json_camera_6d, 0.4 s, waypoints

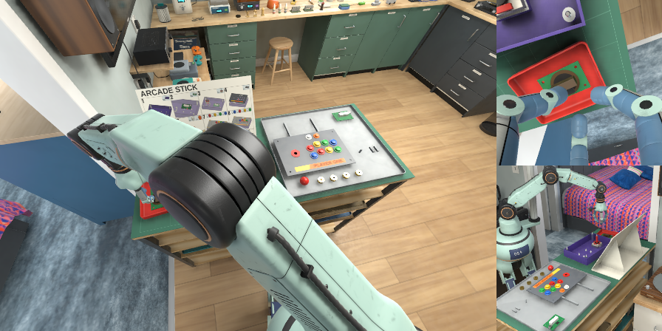R -313 82 607, 0 56 83, -62 65 -44, 29, tips 0 -23 146, 19 11 146, -19 11 146. Base. Camera 673, 0 -56 -83
{"arm": {"position": [-0.313, 0.082, 0.607], "rotation": [0.787, 0.511, -0.346, -0.617, 0.650, -0.443], "gripper": 0.029, "thumb": [0.000, -0.023, 0.146], "index": [0.019, 0.011, 0.146], "middle": [-0.019, 0.011, 0.146]}, "base": [0.000, 0.000, 0.000]}

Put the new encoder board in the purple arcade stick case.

{"arm": {"position": [-0.313, 0.081, 0.607], "rotation": [0.787, 0.512, -0.345, -0.618, 0.649, -0.444], "gripper": 0.029, "thumb": [0.000, -0.022, 0.147], "index": [0.019, 0.011, 0.146], "middle": [-0.019, 0.011, 0.146]}, "base": [0.029, -0.054, 0.078]}
